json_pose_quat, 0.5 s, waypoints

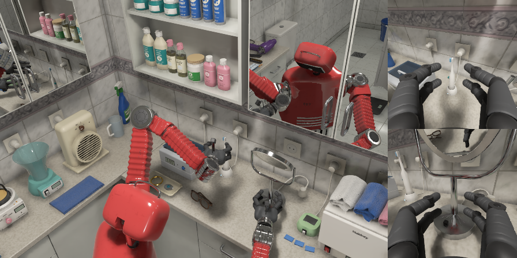R 605 329 93, 35 93 -3, 94 -35 0, 45, tips 18 -30 147, 18 31 147, -18 31 147, -18 -31 147. L 423 489 264, 34 90 -28, 94 -35 0, 44, tips 18 30 147, 18 -30 147, -18 -30 146, -18 30 146. Camera 252 -789 1281, 4 82 -58, 99 -11 -8
{"right": {"position": [0.605, 0.329, 0.093], "rotation": [0.396, -0.591, -0.408, -0.572], "gripper": 0.045, "thumb": [0.018, -0.030, 0.147], "index": [0.018, 0.031, 0.147], "middle": [-0.018, 0.031, 0.147], "ring": [-0.018, -0.031, 0.147]}, "left": {"position": [0.423, 0.489, 0.264], "rotation": [0.342, -0.659, -0.455, -0.491], "gripper": 0.044, "thumb": [0.018, 0.030, 0.147], "index": [0.018, -0.030, 0.147], "middle": [-0.018, -0.030, 0.146], "ring": [-0.018, 0.030, 0.146]}}

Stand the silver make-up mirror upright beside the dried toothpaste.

{"right": {"position": [0.628, 0.378, 0.094], "gripper": 0.035, "thumb": [0.018, -0.024, 0.147], "index": [0.018, 0.025, 0.146], "middle": [-0.018, 0.025, 0.146], "ring": [-0.018, -0.025, 0.146]}, "left": {"position": [0.423, 0.490, 0.264]}}
